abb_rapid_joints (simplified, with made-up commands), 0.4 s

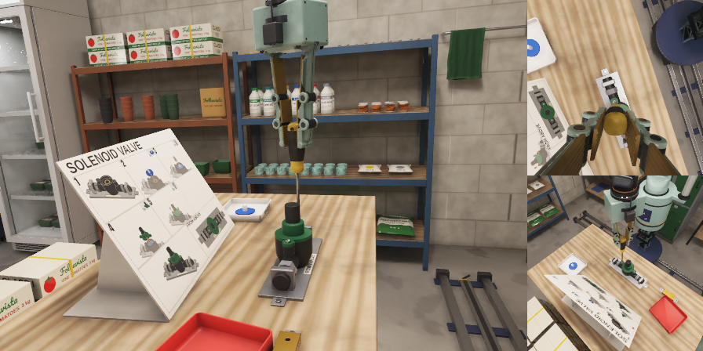R joints -17 25 112 0 44 135, 668 199 260, 0 0 -100, -89 46 0, 32. Torso joints 162. Camera 520 949 362, 27 -93 -23, -96 -27 -6
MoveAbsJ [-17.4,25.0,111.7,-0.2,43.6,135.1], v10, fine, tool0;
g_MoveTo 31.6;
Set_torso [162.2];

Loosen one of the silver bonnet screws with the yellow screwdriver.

MoveAbsJ [-17.4,25.3,112.2,-0.2,42.6,109.3], v10, fine, tool0;
g_MoveTo 22.4;
